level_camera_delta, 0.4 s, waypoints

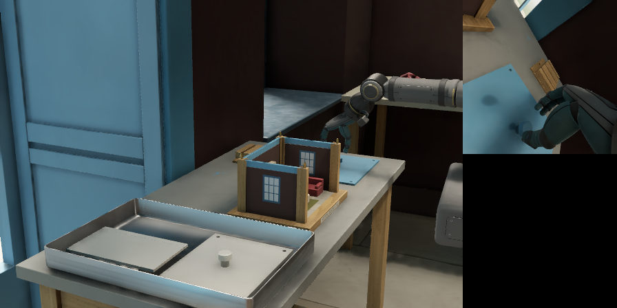R 294 473 1666, 10 98 19, -88 0 47, 39, tips 13 14 104, 18 65 105, 4 65 105. Base. Camera 538, 0 28 96, 100 0 0

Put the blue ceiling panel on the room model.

R508534512500500500501t500500500i500500500m500500500 B500501500
